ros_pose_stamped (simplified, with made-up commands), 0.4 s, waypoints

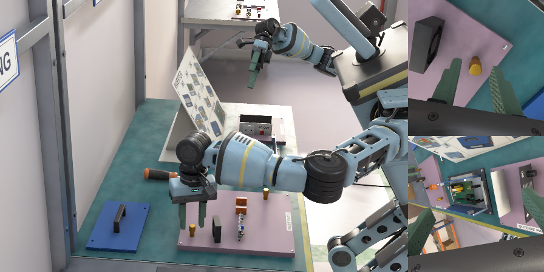R 461 -304 178, 24 72 -65, 0 -67 -74, 110. L 594 444 40, 0 0 -100, 95 32 0, 36. Base. Camera 482 1750 877, 6 -91 -41, -100 -8 3
right_pose: {position: {x: 0.4611, y: -0.3036, z: 0.1778}, orientation: {x: -0.907, y: 0.047, z: -0.109, w: 0.404}}
right_gripper: {position: 0.1100}
left_pose: {position: {x: 0.5943, y: 0.4443, z: 0.0399}, orientation: {x: 0.581, y: 0.814, z: 0.001, w: 0.000}}
left_gripper: {position: 0.0364}
base: {forward: 0.0000, left: 0.0000, turn_left: 0.000}

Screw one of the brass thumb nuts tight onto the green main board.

right_pose: {position: {x: 0.4611, y: -0.3039, z: 0.1777}, orientation: {x: -0.907, y: 0.047, z: -0.109, w: 0.404}}
left_pose: {position: {x: 0.5942, y: 0.4435, z: 0.0315}, orientation: {x: 0.581, y: 0.814, z: 0.001, w: 0.000}}
base: {forward: -0.0001, left: -0.0001, turn_left: 0.000}
